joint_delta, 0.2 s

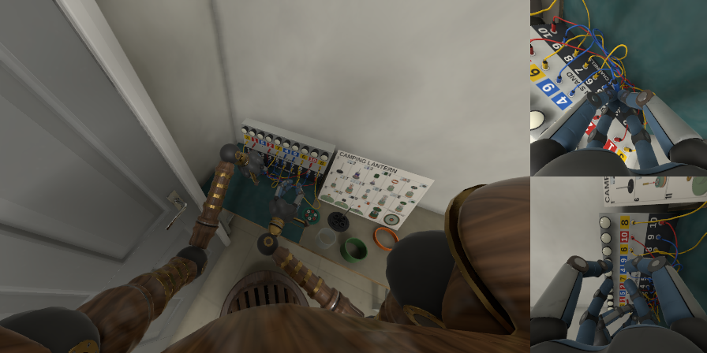R joints -34 -24 -6 118 -92 -75 -49, 510 -222 210, 81 -59 0, 42 57 -71, 36, tips 0 -28 179, 28 0 178, 0 28 179, -28 0 179. L joints -2 19 -25 100 25 -87 -3, 682 -102 154, 29 -48 -83, -73 45 -52, 0, tips 0 10 180, 11 -3 181, -1 -8 180, -10 1 180. Torso joints 470. Base. Head -10 54. Camera 106 -15 905, 57 -11 -81, -18 -98 0

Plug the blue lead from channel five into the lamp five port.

R499557483455503489488501i500500500m500500500r500500500 L518520511466586501407500t500466474i450503456m501547458r546499459 E500500
